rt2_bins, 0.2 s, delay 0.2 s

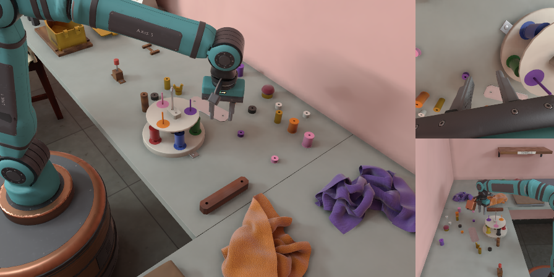R 567 -430 106, 4 7 -100, -76 65 1, 42. Base. Camera 28 -1089 817, 44 58 -69, 81 -58 3

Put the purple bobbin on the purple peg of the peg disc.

0 140 126 112 126 130 116 158 128 128 128
